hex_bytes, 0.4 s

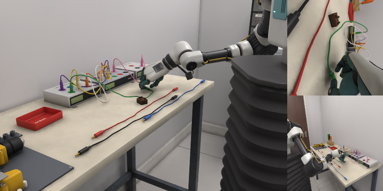R 12 381 1182, -34 79 51, -83 0 -55, 9, tips 17 30 106, 18 65 108, 7 43 74, -10 40 66, -21 39 60. Base. Camera 390, 0 33 94, 100 1 0

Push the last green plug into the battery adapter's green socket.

8397FE83E800800800E77800800800800800800800800800800800800800800800800800800
